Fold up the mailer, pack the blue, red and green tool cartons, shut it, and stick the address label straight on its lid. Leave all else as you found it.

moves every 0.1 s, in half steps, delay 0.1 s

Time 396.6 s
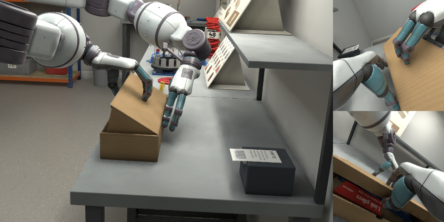C517 R475591583535594498593465495047t522524653i529590654m506592654e418529472 L502605583471596501500499600119t521514652i530370654m506370654e437521673

Rt500501500 Lt502500500
Rt500501500
Ri500501500
Rt500502500 Lt503500500i501499500
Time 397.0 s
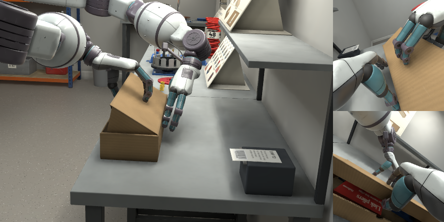C517 R475591583535594498594465495053t521520653i529593654m506594654e418529472 L502605583471596501500499600119t522514652i530370654m506370654e437521673

hold
Lt504500500
Rt500503500 Lt504502499
R503504499501500503500t500502500 Lt504504498
R503504499500500507500t500501500 Lt504505498
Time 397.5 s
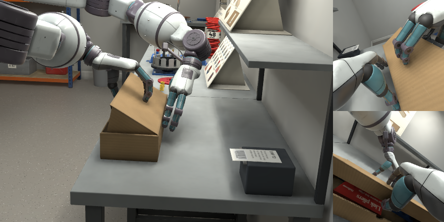C517 R475591583534594498594466495055t521518653i529594654m506594654e418529472 L502605583471596501500499600119t523514651i530370653m506370654e437521673

R503506499501500510500t500500499i500501500m500501500 Lt503505498
R504506500501500513500t500501500e503490499
R504508500501500513500t500501500i500502500m500501500 Lt503502498i501500500
R504508500501500513500 Lt503501499i500499500
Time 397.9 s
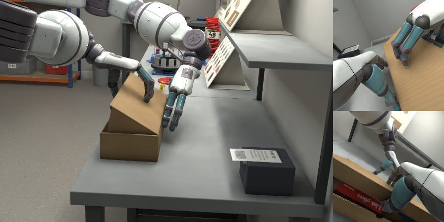C517 R475591583529596498596471495062t521514653i529595654m506596654e418527472 L502605583471596501500499600119t523517650i530370653m506370654e437521672

R503508499501500513500t501500500i500506500m500504500 Lt504501499
R503508499500500514500t501498500i500510500m500509500 Lt504502500
R503508499500500514500t501495500i500514500m500512500 Li501500500
R504506500501500513500i500512500m500510500 Lt503501500
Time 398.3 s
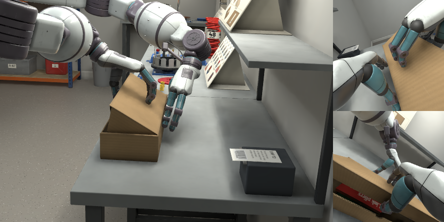C517 R475592583521598498598479495073t521509653i530601654m506603654e418526472 L502605583471596501500499600119t523518649i530370654m506370654e437521673

R504506500502500511500i500507500m500503500 Lt501500499
R500506500i500499500m500498500
R497508501t501504500i500496500e500498500
R496510500t501509500i500495500m500498500e500498500 Li500498499
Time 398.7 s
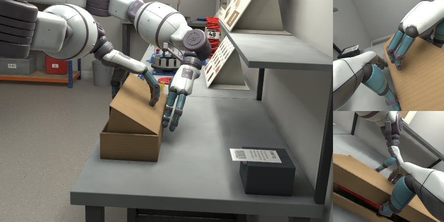C517 R475593583514599499599486495089t521503653i530612654m506611654e418526472 L502605583471596501500499600119t523518648i530371654m506370654e437521673

R497510501500500500500i500497501
Rt500508501
Ri500496501m500496501 Li501496499
hold
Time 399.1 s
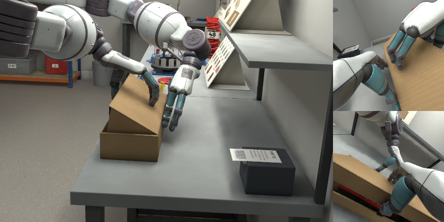C517 R475594583515599499599485495086t521505653i530611655m506612654e418525472 L502605583471596501500499600119t523518648i529373654m506370654e437521673

Rm500496500 Li501495498
Ri500497500
R498512499500500500500
R498518499499500494500
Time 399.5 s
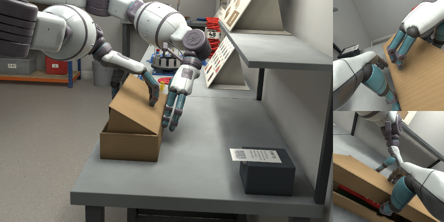C517 R475594583515599499599484495085t521505653i529610655m505611654e418526472 L502605583471596501500499600119t523518648i530372654m506370654e437521673

R501524498499500487500
R501528498500500486500 Lt501501500i501495498
R501526498499500490500
hold
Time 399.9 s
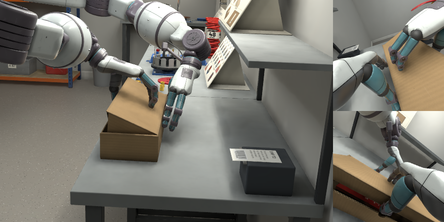C517 R475596583526597499597474495083t521505653i529608655m506610654e418529472 L502605583471596501500499600119t523518648i530372654m506370654e437521673

Rm500499501 Li502494498
hold
Lt501500500
R501510498501500510500 Li501498499
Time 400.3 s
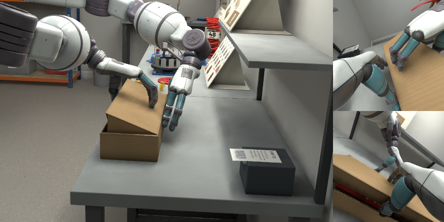C517 R475597583527596498596473495083t521505653i529608655m505610654e418530472 L502605583471596501500498600119t522518648i530367652m506370654e437521673

R501504498502500523500e503482499
R498500499501500532500 Li501500500
R494498498503500533500m500496500 Lt501500500i501501500
R486504500503500525500t500505500 Li501502501
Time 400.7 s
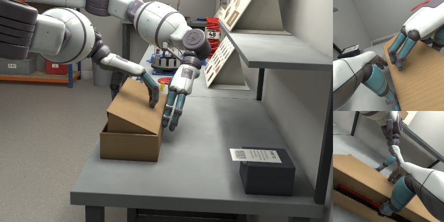C517 R475595583516599499599484495086t521506653i529611655m505614654e418527472 L502605583471596501500499600119t522518648i530367652m506370654e437521673

R478506500 Lt500501500i500502501
R471508501t500507500m500492500 Li500502501
R468508501t500508500i500493500 Lt499498503i499502501
R476508501t500509500e499498497 Lt499496503
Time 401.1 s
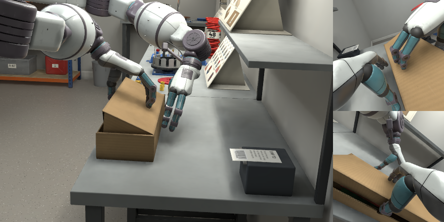C517 R471594583510600499599490495089t521506653i530613654m505617654e418526471 L502605583471596501500499600119t523518649i531369653m506370654e437521673

Rt500510500i500492500m501491500
Lt499498501
Rt500511500i500491501m500490501
hold
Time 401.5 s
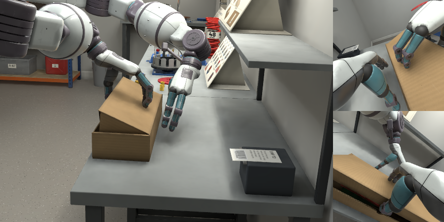C517 R469594584510600500599490495087t522507653i530612654m506616654e418525471 L502605583471596501500499600119t521514652i530371654m506370654e437521673

Rt500512500i500490501
Rt500513500m500490500
Rt500513500i500489501m500489500
Rt500514500
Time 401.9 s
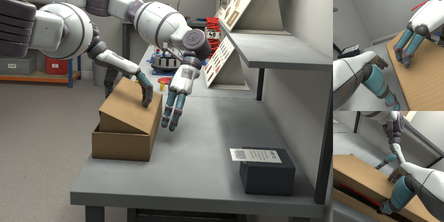C517 R469594584510600500599490495083t522510654i530612655m505616654e418525471 L502605583471596501500499600119t521514652i530371654m506370654e437521673

Ri500488500
Rt501514499i500487500m501488500
Rt501515499i500486500
Rt501516499i500486500m500487500
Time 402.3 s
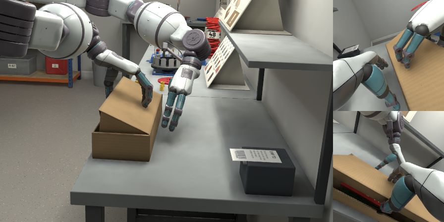C517 R469594584510599500599490495079t522513653i530611655m506615654e418525471 L501605583471596501500499600119t521514652i530371654m506370654e437521673

Rt500516499i500485500m500486499
Rt500510499i500488500m500488499
Rt500505500i500492500m500490500
Rt500499500i500495500m500492500
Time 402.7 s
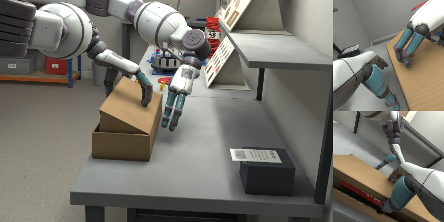C517 R469594584510599500599490495077t522514653i530610655m505614654e418525471 L501605583471596501500499600119t521514652i530371654m506370654e437521673

R494512501500500507500m500493500
R493514500499500502500i500496500
R492516502499500497500t500505500
R490514501500502496500
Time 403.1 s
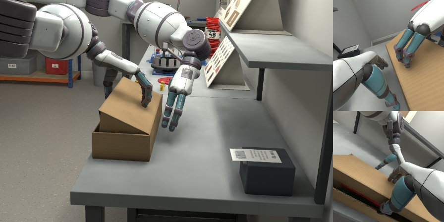C517 R469594584513599499599487495083t522509653i530611654m505614654e418526471 L502605583471596501500499600119t521514652i530371654m506370654e437521673

R493512500500502496500t500504500i500497500m500496500
R497510501499500497500t500501500i500499500m500499500
R502506501t500499500i500501500m500501500
R503502499500500500500
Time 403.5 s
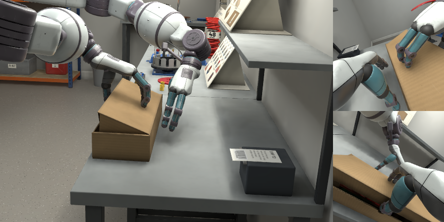C517 R468595584517599499598483495085t521507653i530611654m505614654e418527471 L501605583471596501500499600119t521514652i530371654m506370654e437521673

R503502499499500497500
R501500498t501502500m500501500
R500498500499500497500t501500500i500503500m500503500
R500498500500502496500t501494500i500506500m500507500
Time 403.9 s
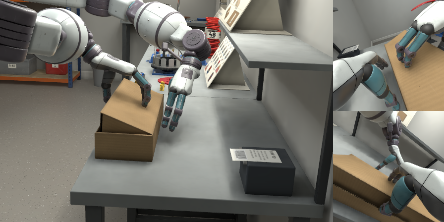C517 R469595584518598499598482495089t521504653i530613654m505615654e418528471 L502605583471596501500499600119t521514652i530371654m506370654e437521673

R499498502500500496500t500490500i500509500m500509500
R497498501499500497500t501490500i500506500
R494498501t500495500m500502500e503494502
R492498502499500497500t500500501m500499500e502496501
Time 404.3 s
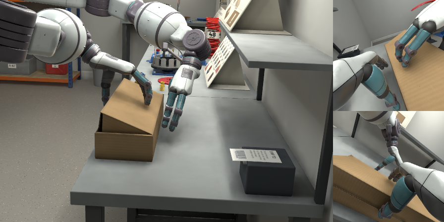C517 R469594584521598499598479494110t522493653i530621654m505624654e418528471 L502605583471596501500499600119t521514652i530371654m506370654e437521673

R492496502m500498500e501494498
R493496500t500502500m500497500e500498500
R493498500
hold
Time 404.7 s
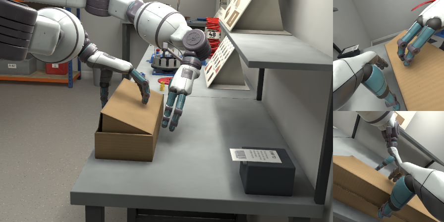C517 R467593584522598498597478495107t522495653i530621654m505622654e418527471 L502605583471596501500499600119t521514652i530371654m506370654e437521673

hold
hold
R483496501
R466492502500500504500
R460492503501498506500
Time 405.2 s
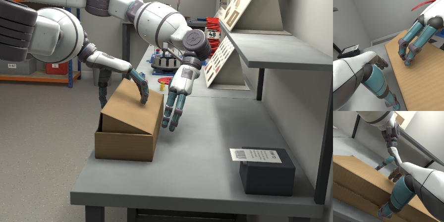C517 R465593584522598498597478494106t522495653i530621654m505621654e418527471 L502605583471596501500499600119t521514652i530371654m506370654e437521673

R466498502501498506500e498496496
R476512501500500507500
R487520501
R490530501500500504500i500498501
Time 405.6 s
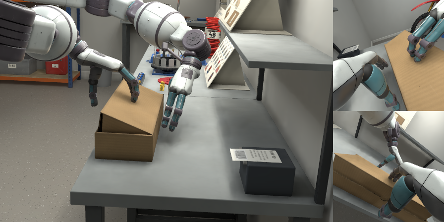C517 R458592584519598499598481495107t522495653i530622654m505623654e417527471 L502605583471596501500499600119t521514652i530371654m506370654e437521673

R493530500m501497501
R496528500m501496501
R497526501501500503500e501506503
R497526501i500499500m500495501e499508502
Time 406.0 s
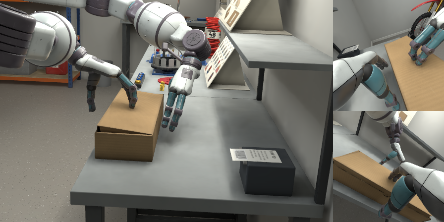C517 R457598584518598499598482495107t522495653i530621655m506624654e417531471 L502605583471596501500499600119t521514652i530371654m506370654e437521673

R499524502e499510502
R500518500i500501500m501494501
Ri500501500m501493501
hold
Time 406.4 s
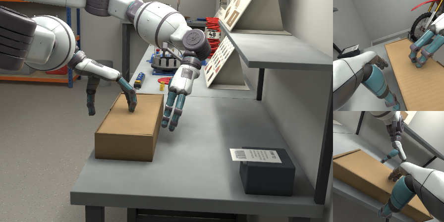C517 R457600584519598499598481495107t522495653i530620655m505624654e417532471 L501605583471596501500499600119t521514652i530371654m506370654e437521673

Rm501492501
hold
Rm501492501
Rm500491501
hold
R500508500t500503500i500499500m500493501
R500484500501500498500t500506500i500496500
R500456500500500488500t500507500i500494500m500492501
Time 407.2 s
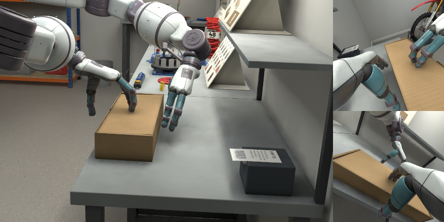C517 R457600584519598499598481495106t522496653i530621655m506623654e417532471 L501605583471596501500499600119t521514652i530371654m506370654e437521673

R502434501499500483500t500508500i500493500m500493500e507470500
R500434500499500483500i500492500m500492500e507468500
R500458500499500490500t500506500i500491500m500495500
R500486500t500505500i500496500m500495500
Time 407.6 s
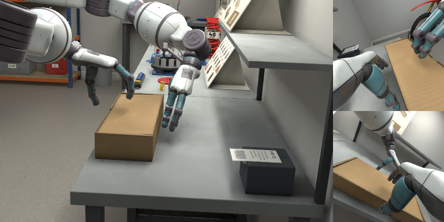C517 R457587584531595499595469495085t522505653i530610655m506611655e418527471 L502605583471596501500499600119t521514652i530371654m506370654e437521673

Rt500504500i500497500m500495500
R502500501t500508500i500496500m500496499
Rt500501500i500500499m500499500
Rt500503500i500499500m500498500
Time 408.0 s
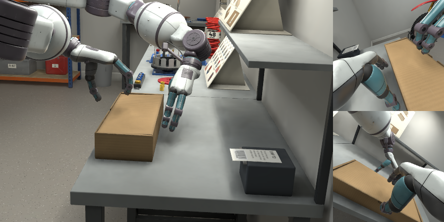C517 R457587584531595499595469495074t522511653i530606655m506606655e418527471 L502605583471596501500499600119t521514652i530371654m506370654e437521673

Rt500498500i500501500m500500501
R500500500m499500500
Rm500501500
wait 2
Rt500499500i500501500m500499499
Rt499494501i498507501m500485495
Rt499485501i495514501m501464478
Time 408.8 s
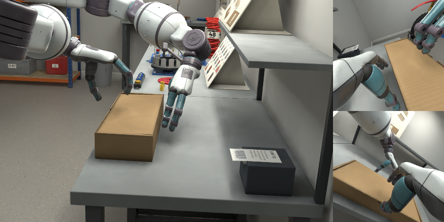C517 R457587584531595498595469495074t522511653i530606655m506605654e418527471 L502605583471596501500499600119t521514652i530371654m506370654e437521673

Rt500480499i493520498m502457456
Rt500483498i494515497m502467452
Rt501490498m502486468
hold
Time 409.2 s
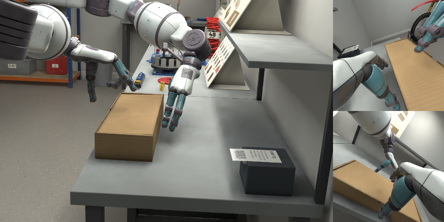C517 R457587584531595498595469495083t521488652i522628653m508556605e418527471 L502605583471596501500499600119t521514652i530371654m506370654e437521673

Rm500499493
Rm500500495
hold
hold
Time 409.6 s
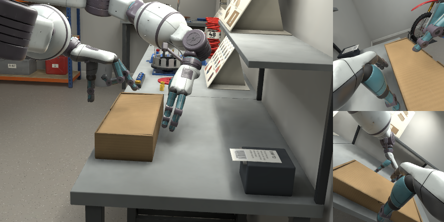C517 R457587584531595498595469495085t522486652i521629653m508554594e418527471 L502605583471596501500499600119t521514652i530371654m506370654e437521673

hold
R503488462499500487500t500501500i500492502 L501470510499502487500t500497501i500502500m500503500e494466532
R507476422498500477500t500504501i500489502 L499440523499502476500t500494502i500505501m500506501
R506468397498500473500t499508501i500487501e431478404 L494422536498502470500i500504500m500506500
R503470395498500473500t500510501i500489500e424478407 L484432544497502475500t500495501i500499499m500505500
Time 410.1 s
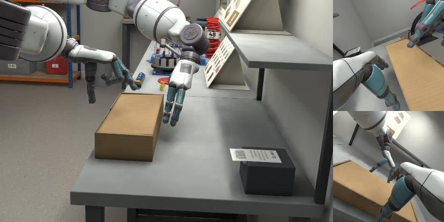C517 R459584577538593498592462495079t522488652i521622655m509554593e413525464 L503600586479598501501499600115t521511653i530377656m506373654e436515679

R507472396498500473500t500511500i500490500e415480406 L475450562497502482500t500496500i500496498m500505500
R511476398498500473500t500510500i500490500e408490410 L463470576499504490500i500495498m500506500
R512474399498500473500t500510500i500490500e403488417 L459474583500504493500t500497499i500491497m500505500
R512476399498500473500t500510500i500490500e402486423 L456474584500504493500t500496499m500505500
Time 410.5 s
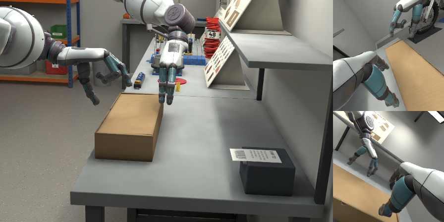C517 R461578555555583497583445496059t522502653i522607655m509554593e396521445 L498589597494600501503500600103t521505654i529382657m506380654e428506697

R517482402498500473500t500511500i500490500e406492435 L453474581500502493500t500496500m500505500
R529492407497500475500t499511500i500489500e416498449 L456476576499502494500t500494500m500505500
R543504414500500481500t500511500i501489500e430496460 L474484548499502497500t500493500m500505500
R557514418500500488500t500510500i501490500e446494470 L493496519m500505500
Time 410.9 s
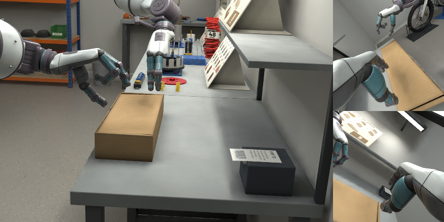C517 R466573535570572496572430497039t521515653i522594655m509554593e377519431 L488583614500600500504500600097t522500653i529378656m506386654e416502715

R567524421500500493500t500510500i500495500e462498481 Lt500494500m500505500
R573530423500500493500t500510500i500497500e478502490 Lt500494500m500505500
R574530429500500493500t500502499i500495499m500500499e489504495 Lt500495500m500505500
R575530434500500493500t501512497i502483496m500500497e500506500 Lt500496500m500505500
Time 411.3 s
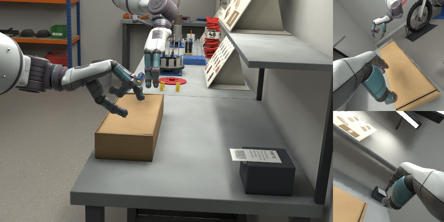C517 R479577519574567496567426497022t521527653i522585655m509554593e368519427 L487583616500600500505500600086t522492653i529378656m506393654e414502717

R577534442500500493500t500501500i500499500m499500500e513514509 Lt500496500m500505500
R582536450500500493500t500502501i499505501m500500501e526514514 Lt500496500m500505500
R587538463500500493500t500504500i500499500m500500501e541514521 Lt500496500m500505500
R591540473t500500501i500503501m500500501e550520529 Lt500497500m500505500
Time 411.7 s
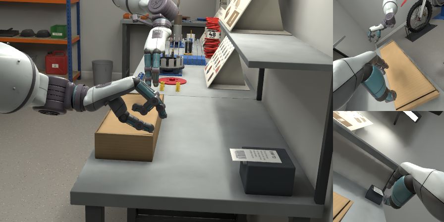C517 R496584507578563496563422497015t522532653i523580654m508554592e371521428 L487582616500600500505500600078t522487653i529378656m506399654e414501717

R595540485500498496500e557524537 Lt500497500m500505500
R598542491i499505501e563526543 Lt500497500m500505500
R599544494t500499500e567528547 Lm500505500
R593540495501500498500e561530549 Lt500497500m500505500
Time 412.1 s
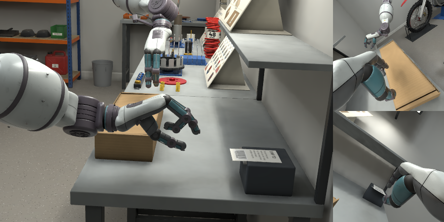C517 R515592502579561497561420498016t521532654i523583655m508554593e382525435 L487583616500600500505500600071t522483653i529378656m506405654e414501717

R558526499e539518532 Lm500505500
R521508501 Lt500498500m500505500
Lt500498500m500505500
R499496502 Lt500498500m500505500
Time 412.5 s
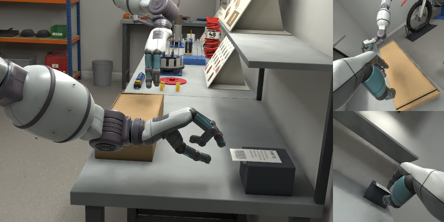C517 R528598501580560498560420498016t521532653i523583655m508554593e390529441 L488583616500600500505500600065t522480653i529378656m506412654e414502717

Lt500498500m500505500
Lt500498500m500505500
R503502502 L502502501t500498500m500505500
R502502501 Lt500498500m500505500
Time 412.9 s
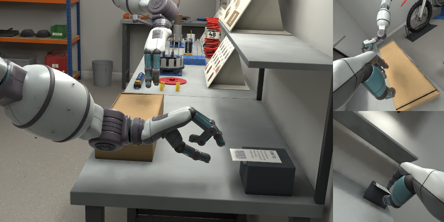C517 R528598502580560498560420498016t521532653i523583655m508554593e390529441 L487583616500600500505500600059t522478653i529378656m506418654e414502717

Lt500498500m500505500
Lt500498500m500505500
Lt500498500m500505500
Lt500498500m500505500
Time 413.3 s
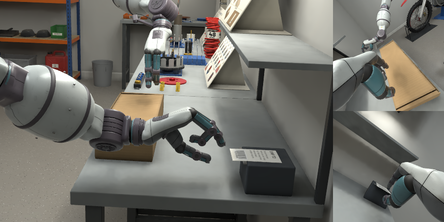C517 R528598502580560498560420498016t521532653i523583655m508554593e390529442 L487583616500600500505500600054t522476653i529378656m506425654e414502717

Lt500498500m500505500
Lt500497500m500505500
Lm500505500
Lt500497500m500505500
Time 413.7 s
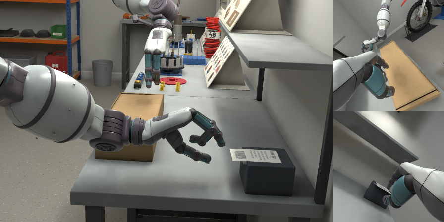C517 R528598502580560498560420498016t521532653i523583655m508554593e390529442 L487583616500600500505500600048t522474653i529378656m506431655e414502717

hold
Lt500497500
hold
Lt500497500
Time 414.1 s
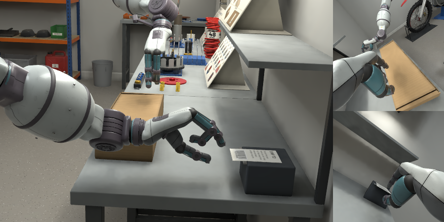C517 R528598502580560498560420498016t521532653i523583655m508554593e390529442 L487583616500600500505500600042t522470653i529378656m506436655e414502717

Lt499497500
hold
Lt500497500
Lt500497500
Lt500497500
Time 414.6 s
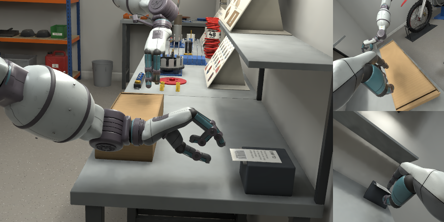C517 R528598502580560498560420498016t521532653i523583655m508554593e390529442 L487583616500600500505500600038t521466653i529378656m506436655e414502717

hold
Lt500498500
Lt500498500
Lt500498500
Lt500498500
Lt500498500
Lt500498500
Lt500498500
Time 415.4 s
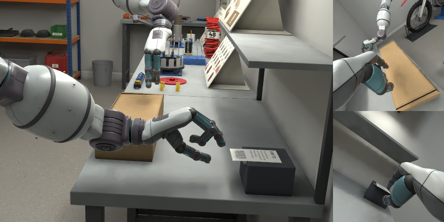C517 R528598502580560498560420498016t521532653i523583655m508554593e390529442 L487583616500600500505500600033t522460653i529378656m506436655e414502717

Lt500498500
Lt499498500
Lt499498500
Lt500498500
Lt500498500
Lt500498500
Lt500498500
Lt500498500
